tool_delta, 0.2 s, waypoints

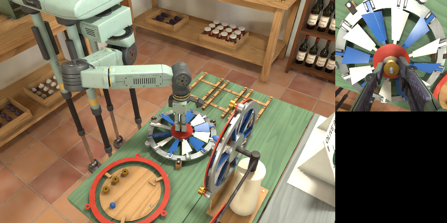R 18 822 785, 0 100 0, -21 0 -98, 30. Base. Camera 907, -3 69 72, 100 5 0

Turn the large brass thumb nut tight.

R499500500500500563490 B500500500
